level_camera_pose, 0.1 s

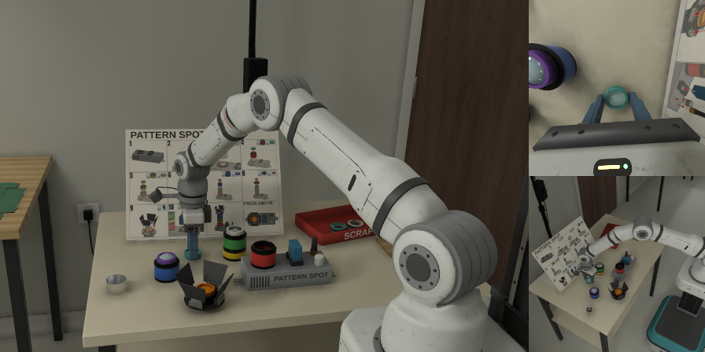R -156 646 1227, 0 100 0, -20 0 98, 46. Base. Camera 666, 1 34 94, 100 -4 0
R461662557500600500480500598046 B500500500

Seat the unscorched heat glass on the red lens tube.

R461662557499600500480500598041
